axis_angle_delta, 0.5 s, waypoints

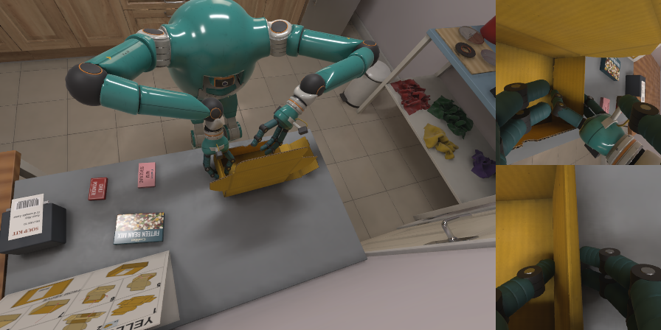R 516 -119 27, 54 -2 -84, -2 -100 2, 19, tips 0 -29 145, 12 8 146, -12 8 146. L 518 18 168, 41 -72 -56, -1 -62 78, 62, tips 0 46 145, 12 -33 147, -12 -33 147. Base. Camera 810 -226 798, -35 26 -90, 31 94 15

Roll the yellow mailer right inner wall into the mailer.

right position: 0.0 -0.1 0.0; rotation: 0.99 0.01 0.11 0.5; gripper: 0.4; thumb: 0.0 0.8 -0.2; index: 0.0 -0.6 -0.2; middle: 0.0 -0.5 -0.2
left position: 2.6 -11.4 -2.0; rotation: -0.14 0.69 0.71 19.8; gripper: 4.5; thumb: 0.0 -1.1 0.0; index: 0.0 0.3 0.0; middle: 0.0 0.3 0.0
base: 0.0 0.0 0.0
